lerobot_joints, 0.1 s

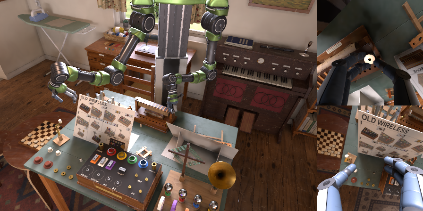R joints 45 38 85 -35 -108 -150, 419 -654 358, -24 17 -96, 12 98 14, 65, tips 0 -42 145, 12 40 146, -12 41 147. L joints -64 -13 116 -39 -98 -100, 269 -20 138, -3 -1 -100, 92 39 -3, 8, tips 0 15 143, 12 -17 147, -12 -4 143. Torso joints 729. Base. Camera 1405 -209 1133, -77 6 -64, 5 100 3
{"right_j1.pos": 45.0, "right_j2.pos": 38.0, "right_j3.pos": 85.3, "right_j4.pos": -34.5, "right_j5.pos": -107.9, "right_j6.pos": -150.3, "right_grip.pos": 52, "right_thumb_x.pos": 0.0, "right_thumb_y.pos": -41.7, "right_thumb_z.pos": 145.3, "right_index_x.pos": 11.5, "right_index_y.pos": 40.3, "right_index_z.pos": 146.2, "right_middle_x.pos": -11.5, "right_middle_y.pos": 40.8, "right_middle_z.pos": 146.7, "left_j1.pos": -63.9, "left_j2.pos": -12.7, "left_j3.pos": 115.7, "left_j4.pos": -38.6, "left_j5.pos": -98.5, "left_j6.pos": -100.4, "left_grip.pos": 7, "left_thumb_x.pos": 0.0, "left_thumb_y.pos": 14.9, "left_thumb_z.pos": 143.5, "left_index_x.pos": 11.5, "left_index_y.pos": -16.6, "left_index_z.pos": 147.2, "left_middle_x.pos": -11.5, "left_middle_y.pos": -4.4, "left_middle_z.pos": 142.9, "t1.pos": 729.4, "forward.pos": 0.0, "left.pos": 0.0, "turn_left.pos": 0.0}

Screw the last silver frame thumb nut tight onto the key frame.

{"right_j1.pos": 45.0, "right_j2.pos": 37.9, "right_j3.pos": 85.4, "right_j4.pos": -34.6, "right_j5.pos": -108.0, "right_j6.pos": -150.3, "right_grip.pos": 52, "right_thumb_x.pos": 0.0, "right_thumb_y.pos": -41.8, "right_thumb_z.pos": 145.3, "right_index_x.pos": 11.5, "right_index_y.pos": 40.6, "right_index_z.pos": 146.3, "right_middle_x.pos": -11.5, "right_middle_y.pos": 40.7, "right_middle_z.pos": 146.8, "left_j1.pos": -64.2, "left_j2.pos": -13.1, "left_j3.pos": 115.8, "left_j4.pos": -38.8, "left_j5.pos": -98.1, "left_j6.pos": -100.5, "left_grip.pos": 9, "left_thumb_x.pos": 0.0, "left_thumb_y.pos": 17.2, "left_thumb_z.pos": 143.8, "left_index_x.pos": 11.5, "left_index_y.pos": -18.4, "left_index_z.pos": 147.4, "left_middle_x.pos": -11.5, "left_middle_y.pos": -6.4, "left_middle_z.pos": 143.4, "t1.pos": 729.4, "forward.pos": 0.0, "left.pos": -0.1, "turn_left.pos": 0.0}
